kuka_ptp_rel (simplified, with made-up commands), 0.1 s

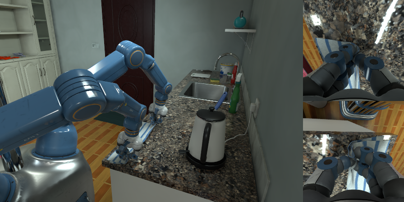R joints -42 76 29 82 -38 56 -92, 230 299 36, -18 0 -98, -98 0 18, 0, tips 0 -8 110, 16 9 113, -16 9 114. L joints 39 38 -34 84 3 49 115, 230 639 40, -18 0 -98, 98 0 -18, 0, tips 0 8 116, 17 -6 119, -18 -6 119. Torso joints 250. Camera 571 -297 551, -34 87 -36, 93 37 2

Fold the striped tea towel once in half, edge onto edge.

R: PTP_REL {A1 0.12, A2 0.25, A3 -0.41, A4 -0.82, A5 -0.34, A6 0.36, A7 -0.53}
L: PTP_REL {A1 -0.26, A2 0.43, A3 0.21, A4 -0.55, A5 0.38, A6 -0.12, A7 0.34}
